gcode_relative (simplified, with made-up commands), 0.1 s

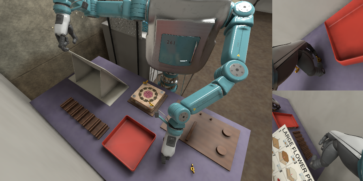R 381 -491 325, 0 0 -100, 100 4 0, 29, tips 16 17 107, 16 77 107, 6 44 74. L 641 13 -3, 0 0 -100, -100 3 0, 19, tips 17 -23 106, 17 -69 108, 6 -44 69. Base. Camera 830 -54 656, -61 -18 -77, -25 97 -3

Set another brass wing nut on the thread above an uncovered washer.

T1 G91 G1 X0.0 Y0.0 Z0.0 A0.0 B0.0 C0.0 S29.4
T2 G91 G1 X0.0 Y0.0 Z3.0 A0.0 B0.0 C0.0 S4.0
T2 M100 (middle) 0.0 0.0 -1.0
